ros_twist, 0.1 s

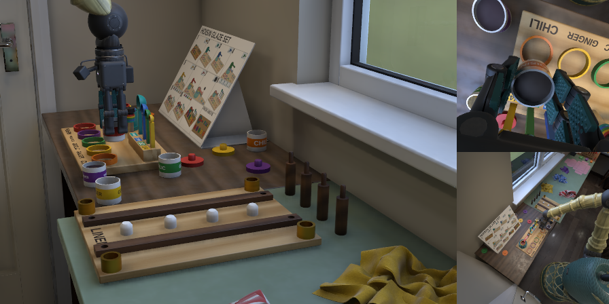R 576 -353 112, -1 -1 -100, 17 99 -1, 48. Base. Camera 90 -1734 497, 47 83 -30, 87 -50 0

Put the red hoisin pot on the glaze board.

twist: {linear: {x: 0.025, y: 0.232, z: -0.002}, angular: {x: 0.00, y: 0.00, z: 0.00}}
gripper: {position: 0.042}
cmd_vel: {linear: {x: 0.000, y: 0.000}, angular: {z: 0.00}}
